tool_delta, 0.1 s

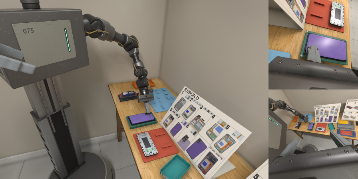R -273 129 353, 60 57 56, 67 3 -74, 110. L 109 666 833, 20 76 -62, -95 0 -31, 0. Base. Camera 719, 1 51 86, 100 -2 0

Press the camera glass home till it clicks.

R500499499500500500500 L497501502500500500500 B500500500
